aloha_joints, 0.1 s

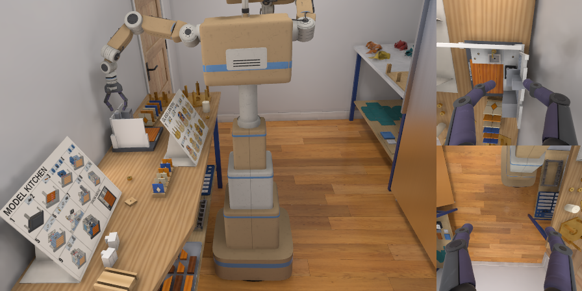R joints 115 10 -101 89 -84 25 79, 391 -120 398, 0 0 -100, 0 100 0, 126, tips 0 -74 146, 0 74 147. L joints -34 112 -95 82 42 24 23, -32 714 232, -2 0 -100, -9 100 0, 49, tips 0 33 146, 0 -32 146. Torso joints 753. Base. Camera -1765 -25 959, 87 10 -49, 8 -99 -7
[-0.594, 1.950, -1.655, 1.434, 0.727, 0.414, 0.395, 0.39, 0.000, 0.033, 0.146, 0.000, -0.032, 0.146, 2.010, 0.171, -1.763, 1.561, -1.464, 0.434, 1.371, 1.00, 0.000, -0.074, 0.146, 0.000, 0.074, 0.147, 0.753, 0.000, 0.000, 0.000]

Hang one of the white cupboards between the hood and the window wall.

[-0.571, 1.945, -1.705, 1.460, 0.771, 0.387, 0.392, 0.42, 0.000, 0.035, 0.146, 0.000, -0.035, 0.146, 2.008, 0.169, -1.765, 1.557, -1.462, 0.432, 1.370, 1.00, 0.000, -0.074, 0.146, 0.000, 0.074, 0.147, 0.754, 0.000, 0.000, 0.000]
